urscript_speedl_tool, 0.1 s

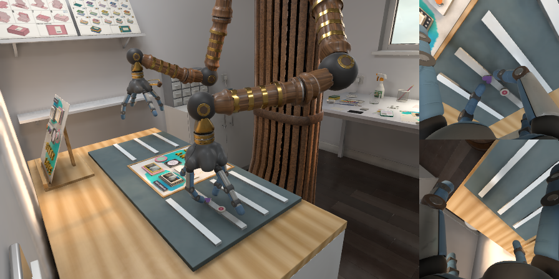R -373 349 1355, -1 100 0, -79 0 -61, 195, tips 0 -110 179, 146 0 158, 0 109 178, -146 0 158. L -31 458 706, 0 100 0, 79 0 61, 32, tips 0 26 178, 146 0 158, 0 -26 179, -146 0 158. Base. Camera 505, -2 36 93, 100 6 0

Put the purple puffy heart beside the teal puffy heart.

speedl(in_tool([0.000, 0.000, 0.000, 0.00, 0.00, 0.00]), a=5) # right
rq_move(0) # right
set_thumb([0.000, 0.000, 0.000]) # right
set_index([0.000, 0.000, 0.000]) # right
set_middle([0.000, 0.000, 0.000]) # right
set_ring([0.000, 0.000, 0.000]) # right
speedl(in_tool([0.002, -0.001, 0.043, 0.00, 0.00, 0.00]), a=5) # left
rq_move(213) # left
set_thumb([0.000, 0.000, 0.000]) # left
set_index([0.000, 0.000, 0.000]) # left
set_middle([0.000, 0.000, 0.000]) # left
set_ring([0.000, 0.000, 0.000]) # left
set_base([0.000, 0.000, 0.00])
